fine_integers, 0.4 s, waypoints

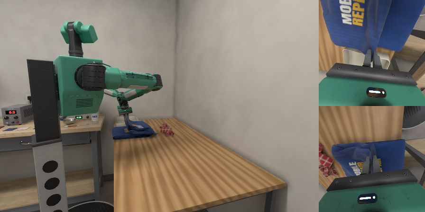R 438 126 146, 15 -7 -99, -91 38 -16, 8. L 526 341 147, 15 -6 -99, -91 38 -17, 7. Base. Camera -156 -997 477, 64 76 -15, 76 -64 1
43813,12575,14628,-16873,25423,-2199,757,52649,34112,14663,-16819,25323,-2097,672,0,0,0

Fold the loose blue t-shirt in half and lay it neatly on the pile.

40109,14386,10628,-16698,25187,-2674,539,48945,35924,10663,-16698,25127,-2513,641,-10,-6,2
